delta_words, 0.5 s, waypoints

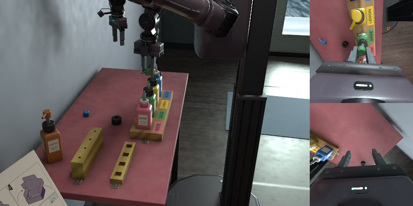R -176 515 1717, 0 100 0, -53 0 85, 66. L -21 529 1351, -1 100 0, 92 1 -39, 25. Base. Camera 762, 0 45 89, 100 -1 0

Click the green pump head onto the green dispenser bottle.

R right 0 L right 7 down 10 away 2 cw 1 close 11 B500500500
